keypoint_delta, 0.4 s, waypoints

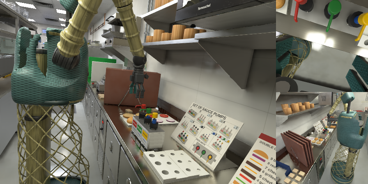R 13 240 1131, 0 100 1, 36 1 -93, 110. Base. Camera 544, 2 19 98, 99 -11 0

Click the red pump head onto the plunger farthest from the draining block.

R499499496498500498498499498 B500500500
